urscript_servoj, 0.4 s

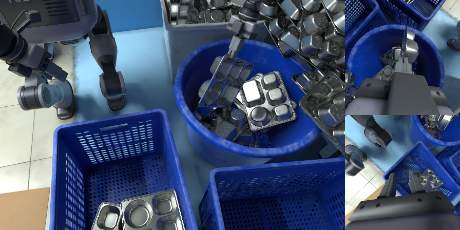R joints 95 9 -76 77 -69 89 -77, 425 46 716, -20 37 -91, 56 80 20, 36. L joints 13 109 -38 74 142 -68 -101, 347 617 618, 30 -31 -90, -88 -46 -13, 3. Torso joints 15. Camera 956 228 1210, -55 16 -82, 24 97 3
servoj([1.6631, 0.1636, -1.3286, 1.3408, -1.2129, 1.5557, -1.3391]) # right
rq_move(156) # right
servoj([0.2304, 1.8982, -0.6636, 1.2975, 2.4787, -1.1845, -1.7593]) # left
rq_move(248) # left
set_torso([0.015])

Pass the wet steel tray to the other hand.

servoj([1.5914, 0.2094, -1.2623, 1.3515, -1.1959, 1.4406, -1.1361]) # right
servoj([0.1205, 1.9286, -0.2930, 1.2529, 2.4424, -1.4636, -1.6297]) # left
rq_move(255) # left
set_torso([0.014])
